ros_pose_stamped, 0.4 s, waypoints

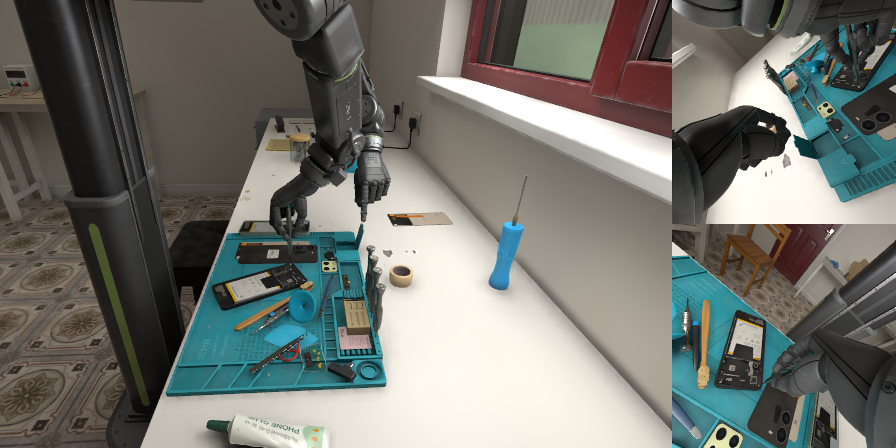R 282 -161 832, 2 -5 -100, -100 0 -2, 3, tips 12 32 104, 20 47 106, 5 48 105, -8 34 52, -18 34 47. L 434 -70 845, -6 0 -100, -13 99 1, 0, tips 28 -65 79, 24 -89 104, 5 -33 54, -8 -32 49, -18 -31 46. Base. Camera 324 -808 1180, 6 89 -45, 100 -6 2
right_pose: {position: {x: 0.2822, y: -0.1612, z: 0.8321}, orientation: {x: 0.706, y: -0.707, z: 0.025, w: 0.011}}
right_gripper: {position: 0.0029}
right_thumb: {thumb_x: 0.0124, thumb_y: 0.0318, thumb_z: 0.1045}
right_index: {index_x: 0.0201, index_y: 0.0467, index_z: 0.1056}
right_middle: {middle_x: 0.0055, middle_y: 0.0479, middle_z: 0.1054}
right_ring: {ring_x: -0.0079, ring_y: 0.0345, ring_z: 0.0517}
right_little: {little_x: -0.0182, little_y: 0.0335, little_z: 0.0467}
left_pose: {position: {x: 0.4344, y: -0.0703, z: 0.8450}, orientation: {x: 0.063, y: -0.998, z: -0.003, w: 0.028}}
left_gripper: {position: 0.0000}
left_thumb: {thumb_x: 0.0277, thumb_y: -0.0652, thumb_z: 0.0791}
left_index: {index_x: 0.0236, index_y: -0.0891, index_z: 0.1042}
left_middle: {middle_x: 0.0046, middle_y: -0.0334, middle_z: 0.0537}
left_ring: {ring_x: -0.0079, ring_y: -0.0317, ring_z: 0.0494}
left_little: {little_x: -0.0182, little_y: -0.0313, little_z: 0.0462}
base: {forward: 0.0000, left: 0.0000, turn_left: 0.000}

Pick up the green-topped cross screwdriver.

right_pose: {position: {x: 0.2823, y: -0.1621, z: 0.8337}, orientation: {x: 0.706, y: -0.707, z: 0.025, w: 0.011}}
right_gripper: {position: 0.0000}
right_thumb: {thumb_x: 0.0124, thumb_y: 0.0361, thumb_z: 0.1032}
right_index: {index_x: 0.0202, index_y: 0.0448, index_z: 0.1055}
right_middle: {middle_x: 0.0054, middle_y: 0.0464, middle_z: 0.1049}
right_ring: {ring_x: -0.0080, ring_y: 0.0345, ring_z: 0.0516}
right_little: {little_x: -0.0180, little_y: 0.0336, little_z: 0.0467}
left_pose: {position: {x: 0.4346, y: -0.0705, z: 0.8450}, orientation: {x: 0.063, y: -0.998, z: -0.003, w: 0.028}}
left_thumb: {thumb_x: 0.0277, thumb_y: -0.0653, thumb_z: 0.0789}
left_index: {index_x: 0.0240, index_y: -0.0923, index_z: 0.1023}
left_middle: {middle_x: 0.0046, middle_y: -0.0334, middle_z: 0.0536}
left_ring: {ring_x: -0.0079, ring_y: -0.0318, ring_z: 0.0493}
left_little: {little_x: -0.0181, little_y: -0.0313, little_z: 0.0461}
base: {forward: 0.0000, left: -0.0001, turn_left: 0.000}
